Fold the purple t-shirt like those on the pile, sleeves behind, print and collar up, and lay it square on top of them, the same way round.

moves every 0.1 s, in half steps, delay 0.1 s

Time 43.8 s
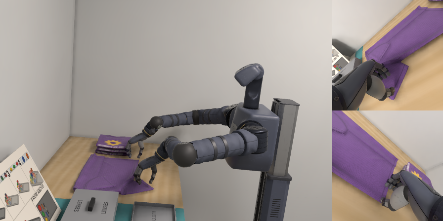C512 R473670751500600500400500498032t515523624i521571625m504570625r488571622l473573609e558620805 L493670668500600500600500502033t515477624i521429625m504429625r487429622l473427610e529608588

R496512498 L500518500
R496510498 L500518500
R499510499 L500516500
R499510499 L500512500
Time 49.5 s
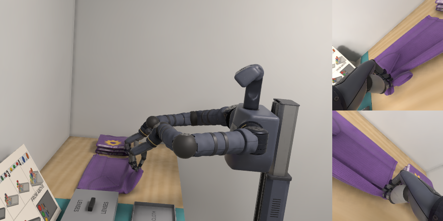C512 R468670751501600500400501498000t515539625i522551626m505551626r488547622l472549609e555621803 L481653666500600499600500502000t514460625i523450626m504451625r487453622l473451610e529599589

R490494501 L462482498
R490496501 L459484498
R489496500 L456486498501500501500
R487496501 L456488498
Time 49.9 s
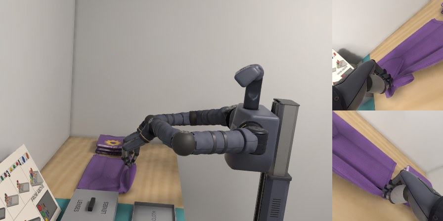C512 R466669751501600500400501498000t515539625i522551626m505551626r488547622l472549609e553621802 L471649666500600499600500502000t514460625i523450626m504451625r487453622l473451610e527597591

R487498501 L456492498
R489498500 L458496499e493496515
R489500500 L458502499e491498520
R489500500 L458506499e493502518
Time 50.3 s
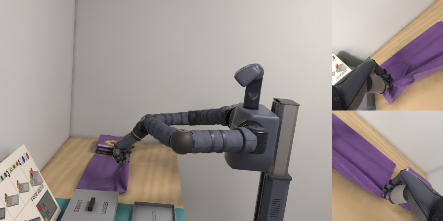C512 R463668751501600500400501498000t515539625i522551626m505551626r488547622l472549609e552620801 L463648666500600500600500502000t514460625i523450626m504451625r487453622l473451610e526597594

R489502500 L459512498e494508517
R486500500 L459512498e493506518
R487502498 L463516499
R490502498 L466516499
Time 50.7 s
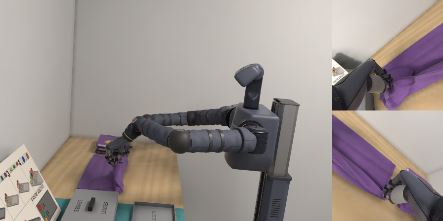C512 R460669751501600500400501498000t515539625i522551626m505551626r488547622l472549609e551621799 L454650666500600500600500502000t514460625i523450626m504451625r487453622l473451610e524597598

R492500500 L472516499
R494500500 L477512499
R496502501 L484510501
R497502500 L490506498
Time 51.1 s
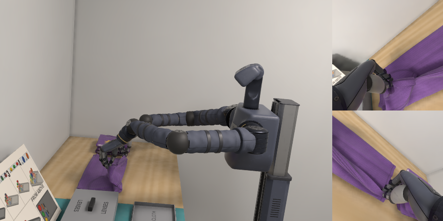C512 R459669751501600500400501498000t515539625i522551626m505551626r488547622l472549609e549621798 L448654666500600500600500502000t514460625i523450626m504451625r487453622l473451610e523600602

L496504498
hold
hold
hold
hold
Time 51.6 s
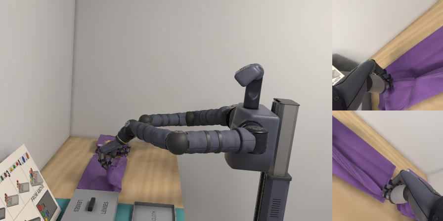C512 R458669751501600500400501498000t515539625i522551626m505551626r488547622l472549609e549621798 L448654666500600500600500502000t514460625i523450626m504451625r487453622l473451610e523600603

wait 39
L497500500
L494504500
R497500500 L489508500
R494500500 L483512500
R494500500 L480516500
